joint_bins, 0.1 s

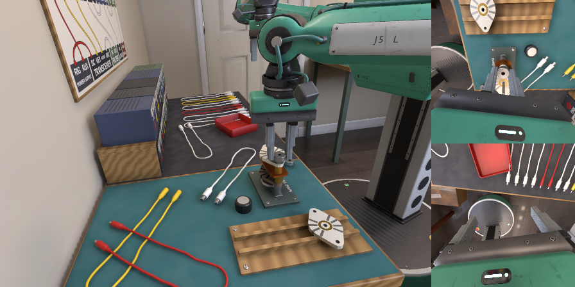R joints 109 56 -89 125 -72 98 -110, 444 -232 219, 0 0 -100, 0 -100 0, 110. L joints 94 29 -92 81 93 -91 113, 675 151 112, -1 1 -100, 88 -47 -1, 23. Torso joints 498. Base. Camera 956 490 359, -35 -82 -46, -90 43 -7

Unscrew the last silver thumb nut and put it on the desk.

128 128 128 128 128 128 128 255 129 128 127 127 128 127 171 32 128 128 128 128
